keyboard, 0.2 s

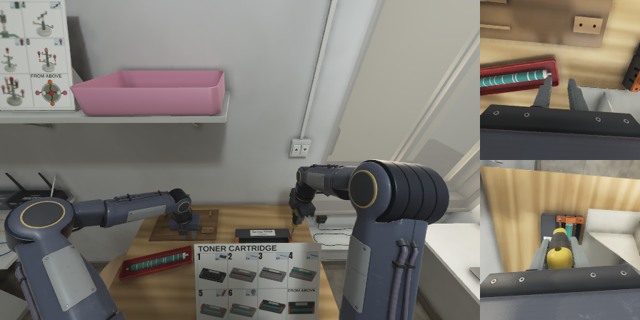R 235 611 435, 0 100 -1, 17 -1 -99, 32. L -214 693 402, 0 100 0, 100 0 1, 26. Base. Camera 822, 0 59 81, 100 0 0

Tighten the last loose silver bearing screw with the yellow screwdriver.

R> r12 q1 x32
